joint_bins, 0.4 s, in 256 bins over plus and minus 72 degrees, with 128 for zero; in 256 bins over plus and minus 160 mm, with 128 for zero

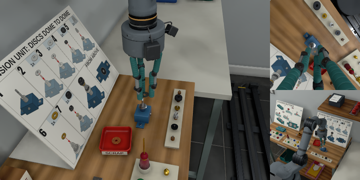R joints 21 -23 36 95 -15 57 -104, 602 -43 108, 0 1 -100, -100 0 0, 23. Torso joints 796. Camera 494 448 529, 21 -74 -63, -97 -23 -4

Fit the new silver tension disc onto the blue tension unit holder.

128 129 133 126 129 125 128 27 128
